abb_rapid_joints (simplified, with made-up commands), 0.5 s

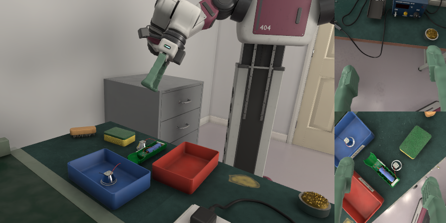R joints 20 50 108 -150 110 99, 442 -394 844, 28 -37 -88, -96 -7 -27, 100. L joints 22 39 101 -127 74 10, 532 227 876, 64 -32 -69, -21 -95 25, 100. Torso joints 671. Camera 1059 -255 966, -95 -14 -30, -16 99 5
T_ROB_R: MoveAbsJ [20.2,50.5,108.0,-150.3,109.7,99.2], v10, fine, tool0;
T_ROB_R: g_MoveTo 100.0;
T_ROB_L: MoveAbsJ [22.3,39.4,100.8,-127.0,74.0,9.8], v10, fine, tool0;
T_ROB_L: g_MoveTo 100.0;
Set_torso [670.7];

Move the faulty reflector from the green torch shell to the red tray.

T_ROB_R: MoveAbsJ [20.6,50.8,108.1,-149.9,110.1,99.4], v150, fine, tool0;
T_ROB_L: MoveAbsJ [28.5,44.3,103.4,-123.0,80.0,15.8], v50, fine, tool0;
Set_torso [618.5];
